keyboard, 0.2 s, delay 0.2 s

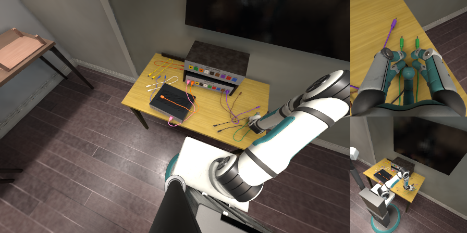R 626 829 354, 55 69 46, -5 58 -81, 24, tips 0 -23 147, 21 -7 147, 10 13 146, 12 -17 93, -15 -5 147. Base. Camera 1637, 0 91 42, 100 0 0

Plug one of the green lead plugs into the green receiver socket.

> d16 f5 w4 e1 x1
